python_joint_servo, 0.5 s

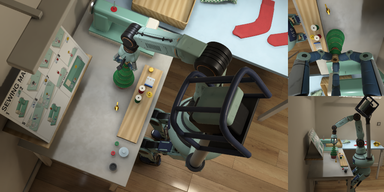R joints 12 -2 117 2 55 23, 351 -77 239, 0 -1 -100, 81 -59 1, 16, tips 0 -19 132, 13 8 131, -12 7 132. Torso joints 227. Base. Camera 233 579 1637, -1 -36 -93, -93 -35 14
arm.servo_j([0.215, -0.035, 2.045, 0.037, 0.959, 0.398])
arm.gripper.move(0.016)
arm.move_thumb(0.000, -0.019, 0.132)
arm.move_index(0.013, 0.008, 0.131)
arm.move_middle(-0.012, 0.007, 0.132)
torso.move(0.227)
base.move(0.000, 0.000, 0.000)

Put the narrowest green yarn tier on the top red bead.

arm.servo_j([0.215, -0.030, 2.055, 0.037, 0.942, 0.398])
arm.gripper.move(0.001)
arm.move_thumb(0.000, -0.016, 0.130)
arm.move_index(0.009, 0.005, 0.128)
arm.move_middle(-0.009, 0.003, 0.129)
